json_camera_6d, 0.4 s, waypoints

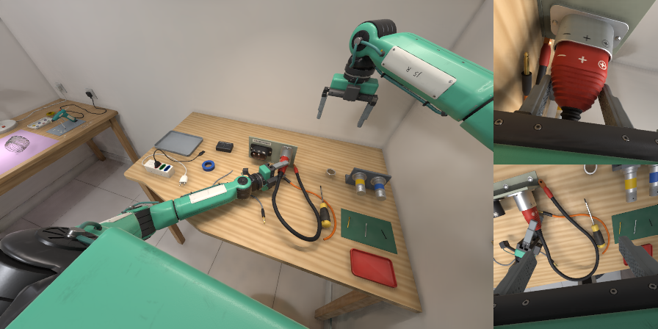R 291 -145 571, 0 71 71, 92 28 -28, 110. L 162 22 795, 86 -33 40, 2 -75 -66, 62. Camera 652, 0 -71 -71
{"right": {"position": [0.291, -0.145, 0.571], "rotation": [0.401, -0.649, 0.646, 0.916, 0.284, -0.284], "gripper": 0.110}, "left": {"position": [0.162, 0.022, 0.795], "rotation": [-0.516, -0.572, 0.638, 0.017, -0.751, -0.660], "gripper": 0.062}}

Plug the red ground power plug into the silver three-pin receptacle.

{"right": {"position": [0.292, -0.145, 0.575], "rotation": [0.401, -0.648, 0.647, 0.916, 0.285, -0.283], "gripper": 0.110}, "left": {"position": [0.167, 0.004, 0.809], "rotation": [-0.540, -0.563, 0.626, 0.014, -0.750, -0.662], "gripper": 0.051}}
